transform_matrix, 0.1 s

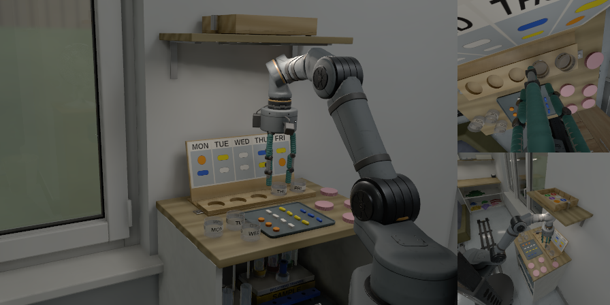R 375 -467 871, 1 0 -100, -34 -94 0, 56. Base. Camera 183 742 1253, 26 -93 -25, -96 -27 2
matrix: 0.941 -0.337 0.006 0.375 -0.337 -0.941 -0.003 -0.467 0.007 0.000 -1.000 0.871; gripper: 0.056
base: 0.000 0.000 0.000

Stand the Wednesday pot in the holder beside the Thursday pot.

matrix: 0.926 -0.378 0.003 0.388 -0.378 -0.926 -0.001 -0.417 0.003 0.000 -1.000 0.871
